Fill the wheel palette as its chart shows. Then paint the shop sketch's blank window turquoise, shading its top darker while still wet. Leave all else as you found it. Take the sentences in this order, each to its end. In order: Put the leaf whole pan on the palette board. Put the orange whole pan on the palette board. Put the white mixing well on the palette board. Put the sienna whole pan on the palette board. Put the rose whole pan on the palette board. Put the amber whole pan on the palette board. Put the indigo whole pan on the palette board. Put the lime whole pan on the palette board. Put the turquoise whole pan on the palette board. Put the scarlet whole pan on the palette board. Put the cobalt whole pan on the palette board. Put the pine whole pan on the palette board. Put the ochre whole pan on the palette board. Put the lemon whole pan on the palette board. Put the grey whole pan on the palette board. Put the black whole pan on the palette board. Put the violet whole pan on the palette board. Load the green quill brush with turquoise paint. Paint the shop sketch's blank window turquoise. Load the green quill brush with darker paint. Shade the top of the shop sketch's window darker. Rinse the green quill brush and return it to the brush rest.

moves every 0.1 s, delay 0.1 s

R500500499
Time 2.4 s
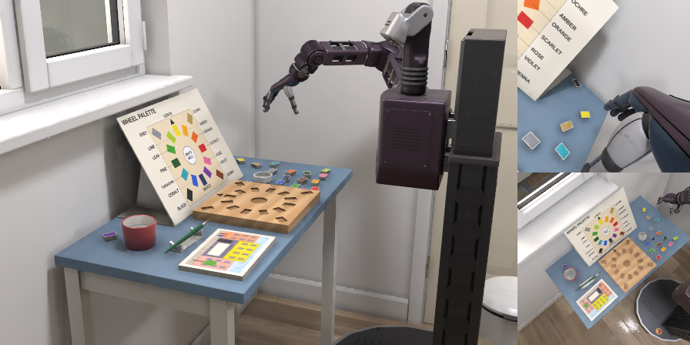C518 R512609733500600500406500535081t513490603i518589604m503590605r489590602l476588586e597571750

Rm500499500
Ri498500500m500484499r500491501l500498501
Ri496500500m500463488r500464495l502480506
R500499499i496500500m501453468r502446473l505455497
Ri497500500m502464463r502457456l506448473
Rm501484473r502480463l503468461
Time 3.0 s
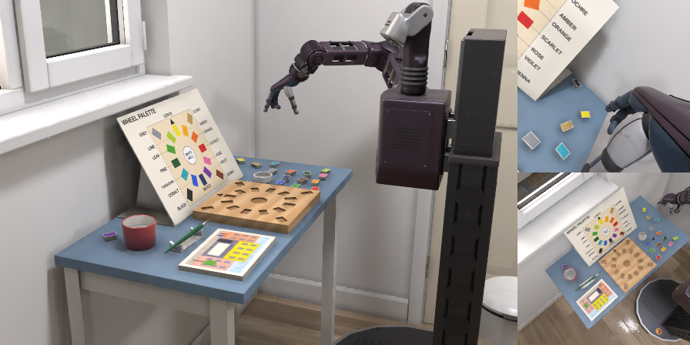C518 R512609733500600500406500535065t513490603i514589604m504545584r490543588l479554589e597571750

Rl502489470
Rm500499495l500500486
Rm500500496r500500495l501500495
R500500499r500500498l501500498
Rr500500498l500500499
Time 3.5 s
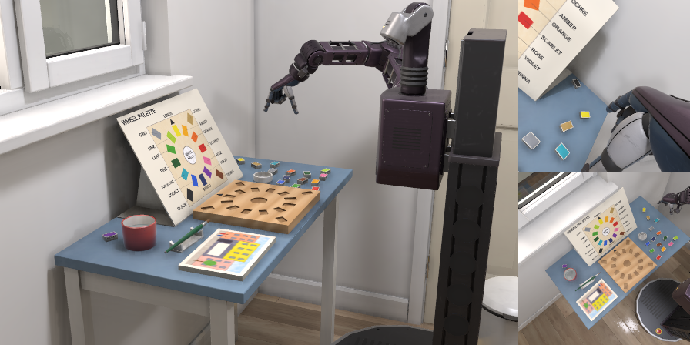C518 R512609733500600500406500535061t513489603i513589604m505537563r491533557l482532551e597571750

Rr500500499e501497501
R500500499e501495501
Re501493502
R500501499e501493502
Re501491502
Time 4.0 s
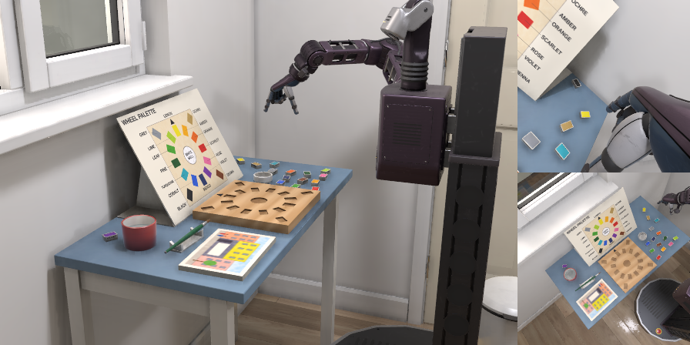C518 R512609734500600500406500535061t513489603i513589604m505537563r491533556l482532550e597569751

Re500490502
Re500489502
Re500488502
Re500487502
Re500487502
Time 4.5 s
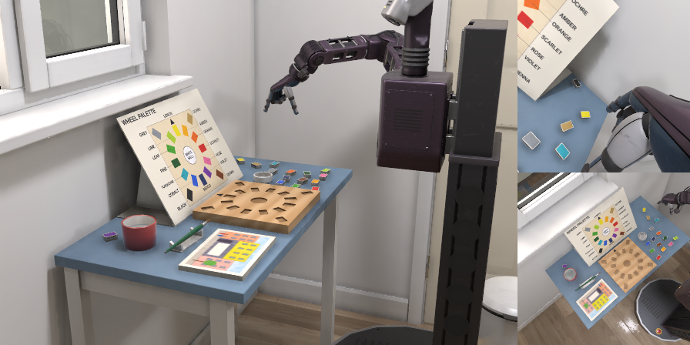C518 R512610733500600500406500535061t513489603i513589604m505537563r491533556l482532550e597564751

Re499487502
Re499487502
Re499486502
Re498486502
Re498485502
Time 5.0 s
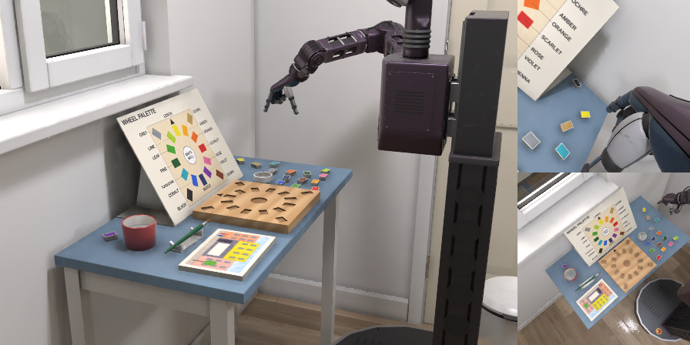C518 R512610733500600500406500535061t513489603i513589604m505537563r491533556l482532550e596557752

Re497484501
Re497485501
Re497486501
Re497487501
Re497487501
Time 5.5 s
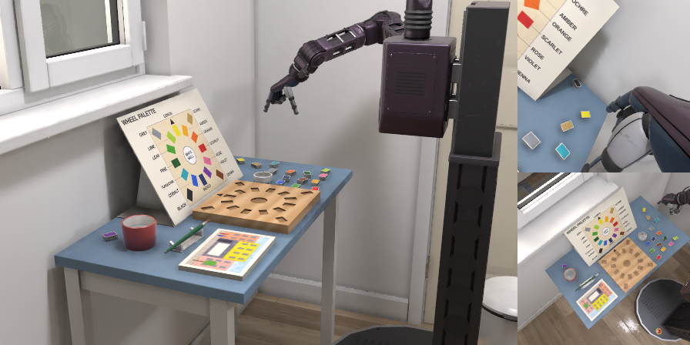C518 R512610733500600500406500535061t513489603i513589604m505537563r491533556l482532550e594549753

R500499499e497487501
Re497488501
Re498491501
R500499499
Re500497500
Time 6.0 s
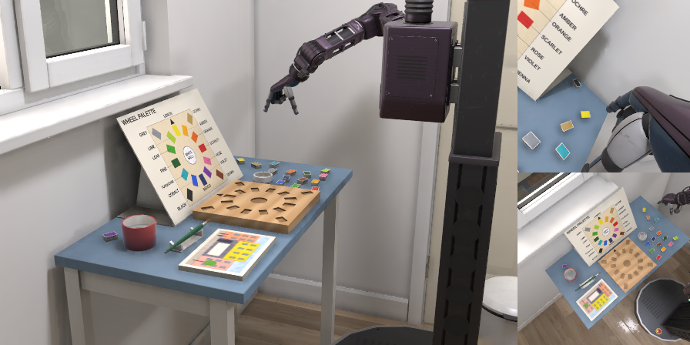C518 R512610734500600500406500535061t513489603i513589604m505537563r491533556l482532550e592543753

hold
hold
hold
B499502500
B495509499
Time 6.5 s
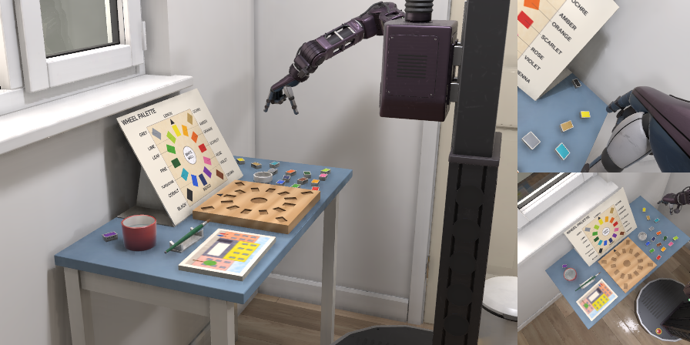C518 R512610734500600500406500535061t513489603i513589604m505537563r491533556l482532550e591542753

B489521498
B482533497
B477543497
B474550497
B473551496
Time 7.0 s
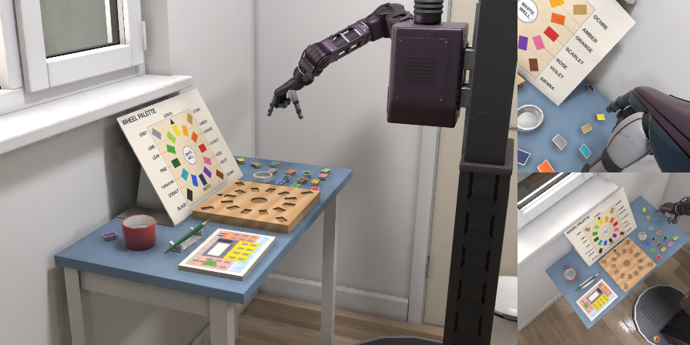C518 R515609719500600500407500536061t513489603i513589604m505537563r491533556l482532550e594542738

B473550496
B477543496
R501500501 B482534497
B489521498
B495509500
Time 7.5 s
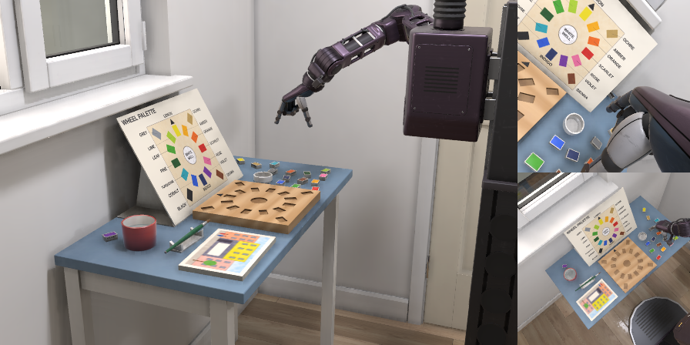C518 R520609690500600500407500537061t513489603i513589604m505537563r491533556l482532550e600543710

hold
hold
hold
hold
hold
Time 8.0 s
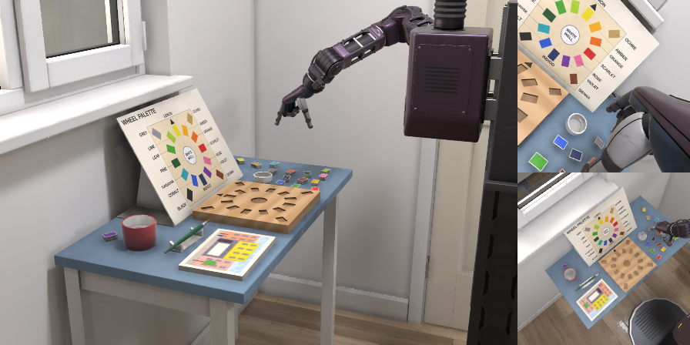C518 R520610690500600500407500537061t513489603i513589604m505537563r491533556l482532550e600542708

hold
hold
R500504498t500505501i500495501
R500510496t500512501i500489501
R501520494500501500500t500513501i500485501e498516502
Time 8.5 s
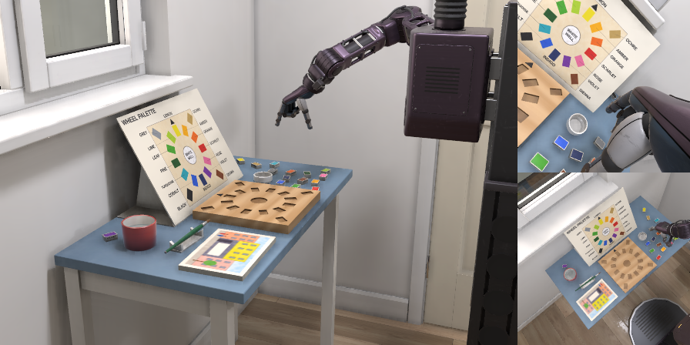C518 R520610690500600500407500537056t513492604i513585605m505537563r491533556l482532550e600543708

R501529493t500512500i500487500e496524502
R502539493500502500500t500512500i500487500
R501545491500502500500t500511500i500495500
R502546491500502500500t500505500i500495500
R501542491500502500500t500503500
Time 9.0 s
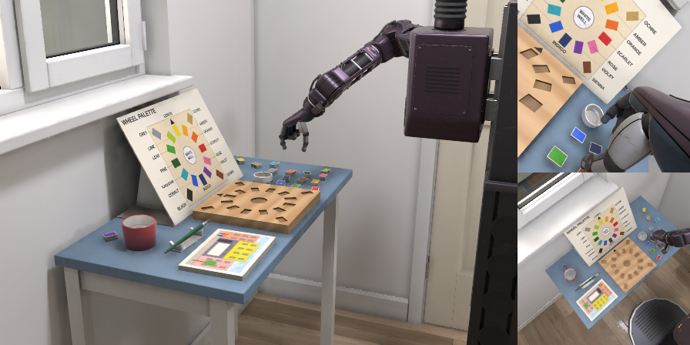C518 R520628686500600500408500539028t513511605i513567605m505537563r491533556l482532550e595552708

R501533493i500497500
R501523495500501500500t501513498i501486498m501500498r500500498l501501498
R501511497t500505500i500494500m501500500r500500499l501501499
Rt500499500i500502500
Ri499508501m500500501r500500501l500500501
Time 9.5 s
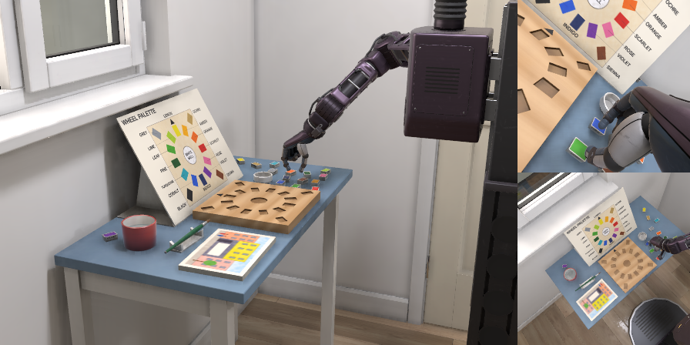C518 R521640684500600500409501541015t513519604i513558605m506537562r492533555l482533549e590560707

hold
hold
hold
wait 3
R500508499
R500517499e494507498
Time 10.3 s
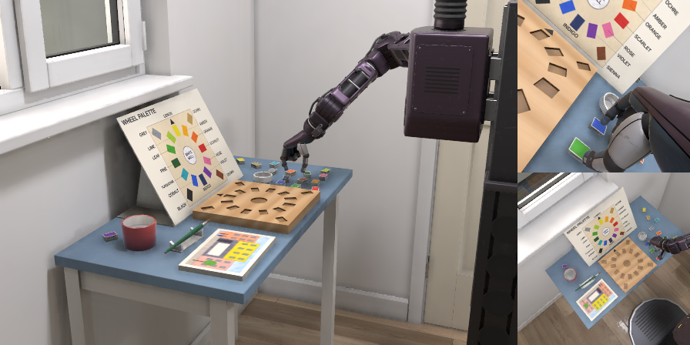C518 R521640684500600500409500541024t513514604i513565605m505537562r492533556l482533550e590560707

R501523499500501500500e492510497
R500523500
R501519500
R500513499
R500507499
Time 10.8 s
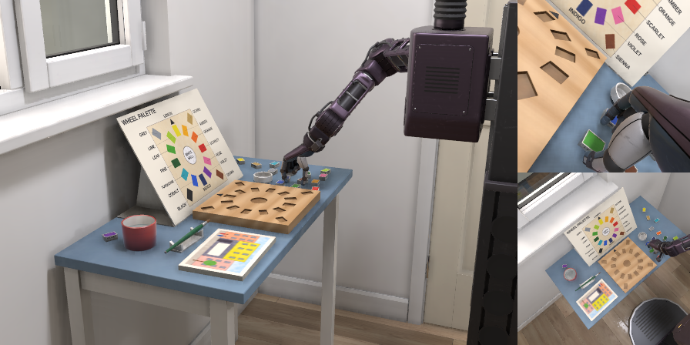C518 R521651684500600500409501542024t513514604i513565605m505537562r492533556l482533550e587565705

hold
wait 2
R501501499
R501503499
R500505499
R500505499
